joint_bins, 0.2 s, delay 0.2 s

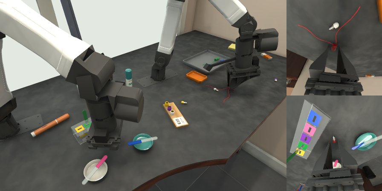R joints 43 21 102 58 85 79, 270 -26 28, -7 5 -100, 59 80 0, 23. L joints -38 8 119 39 93 11, 304 490 21, 17 19 -97, -76 65 -1, 28. Camera 623 -146 447, -66 43 -61, 54 84 0

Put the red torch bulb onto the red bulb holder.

128 130 130 124 128 128 78 128 129 129 126 128 128 95
